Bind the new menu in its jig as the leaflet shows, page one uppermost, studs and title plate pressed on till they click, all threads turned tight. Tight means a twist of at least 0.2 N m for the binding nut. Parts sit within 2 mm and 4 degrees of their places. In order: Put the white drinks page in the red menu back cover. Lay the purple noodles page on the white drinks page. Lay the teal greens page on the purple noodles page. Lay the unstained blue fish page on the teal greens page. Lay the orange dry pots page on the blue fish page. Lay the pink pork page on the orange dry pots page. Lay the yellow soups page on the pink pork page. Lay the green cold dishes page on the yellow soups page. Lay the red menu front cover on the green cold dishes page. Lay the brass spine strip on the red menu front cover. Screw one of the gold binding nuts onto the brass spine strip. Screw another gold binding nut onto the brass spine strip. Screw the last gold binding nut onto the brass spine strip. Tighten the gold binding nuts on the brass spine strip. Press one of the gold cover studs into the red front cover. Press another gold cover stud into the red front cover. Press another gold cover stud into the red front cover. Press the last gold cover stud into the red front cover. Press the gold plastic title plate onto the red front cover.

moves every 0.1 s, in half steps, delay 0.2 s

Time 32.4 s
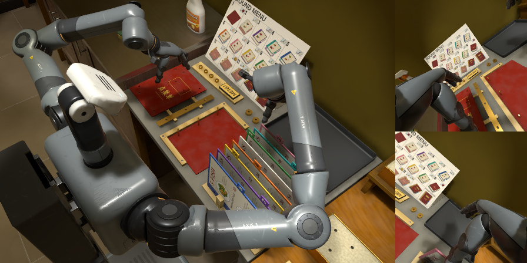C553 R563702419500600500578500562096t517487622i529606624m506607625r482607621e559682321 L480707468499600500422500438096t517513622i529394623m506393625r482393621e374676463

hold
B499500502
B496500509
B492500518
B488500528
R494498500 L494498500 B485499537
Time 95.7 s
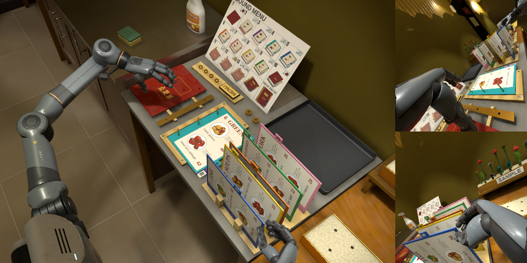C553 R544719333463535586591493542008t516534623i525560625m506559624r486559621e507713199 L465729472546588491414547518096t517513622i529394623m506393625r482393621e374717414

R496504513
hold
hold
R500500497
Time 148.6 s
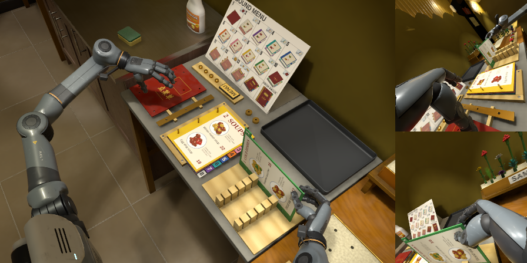C553 R571720358462535586591495542008t517534623i525559624m506559625r486560621e529721228 L464730472546588491414547518096t517513622i529394623m506393625r482393621e374717414

Rt500504500i500496500m500495500r500494500
Rt500504500m500495500
Rt500504500i500496500m500495500r500494500
Rt500499500i500496500m500498500r500499499
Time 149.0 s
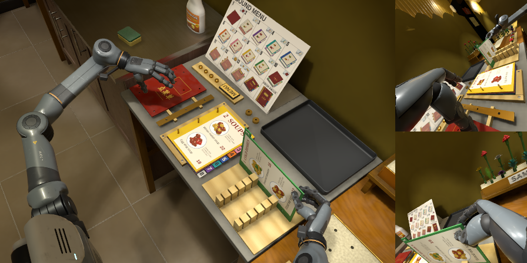C553 R571720358462535586591495542003t517537623i524557624m506556625r487556621e529721228 L464729472546588491414547518096t517513622i529394623m506393625r482393621e374717414

Rt500501499i500499500r500498499
R500498500t502517494i499493497m500496497r500497498
R500482500t504531486i499486493m500492495r500496498
R500462500t506539479i498481490m500489494r500494498
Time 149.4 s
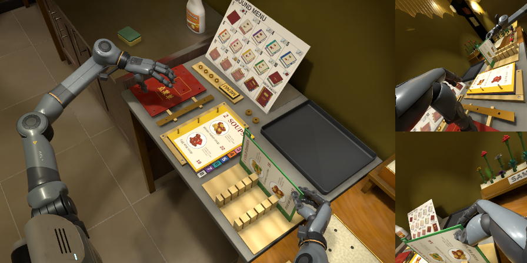C553 R571720358462535586591495542001t517536624i524554624m506554625r487554621e529721228 L464729472546588491414547518096t517513622i529394623m506393625r482393621e374717414

R499434499m500488494
R499414499i498480490
R500398497
R494398500500502503500i498480489r501493497
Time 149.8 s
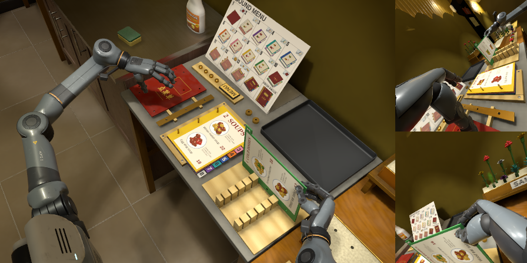C553 R571713358462535586590495542000t516540623i524553624m506553624r487554621e529717229 L465730472546588491414547518096t517513622i529394623m506393625r482393621e374717414

R480430511504508513500
R462470524507512524500e489454500
R447508534509516534500i498478488r500497499
R440530539510520538500
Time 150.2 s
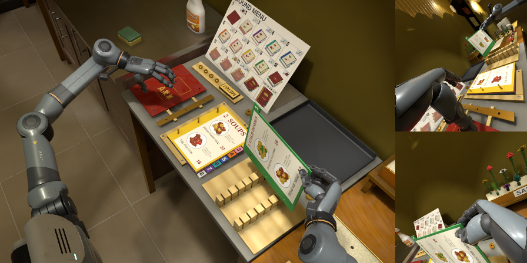C553 R568693360463532587592500539000t517540623i524554624m506552624r487551620e528707232 L464729472546588491414547518096t517513622i529394623m506393625r482393621e374717414

R440540539512522537500
R442536536513520535500
R449530529512516531500e466416523
R461524523510514524500e463418529
